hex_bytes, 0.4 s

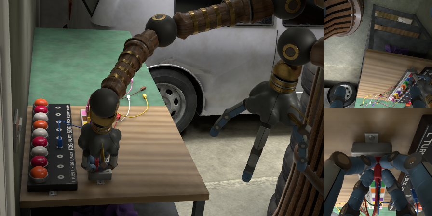R -125 828 1349, -8 92 38, -83 -27 49, 17, tips 0 -18 179, 18 0 179, 0 19 179, -19 -1 180. L 286 563 1050, -9 98 19, -35 15 -93, 195, tips 0 110 179, 110 0 179, 0 -110 179, -110 0 179. Base. Camera 885, 4 42 91, 100 -10 0

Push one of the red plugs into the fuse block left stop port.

7F18177E9A0EA237FEFD08008008008008008007F77EA7EF80D8017F37FF7FC7FF800800800000800800800800800800800800800800800800800800800
